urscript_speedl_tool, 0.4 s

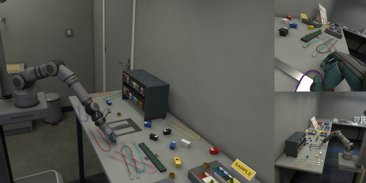R -97 705 1042, 38 91 19, 44 0 -90, 18, tips 14 17 90, 14 61 92, 6 36 62. Base. Camera 706, 2 36 93, 100 -5 0

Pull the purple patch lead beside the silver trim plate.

speedl(in_tool([0.035, 0.000, -0.081, 0.00, 0.00, 0.00]), a=5)
rq_move(203)
set_thumb([0.003, 0.014, -0.003])
set_index([0.003, -0.013, 0.000])
set_middle([0.000, 0.000, 0.000])
set_base([0.000, 0.000, 0.000])
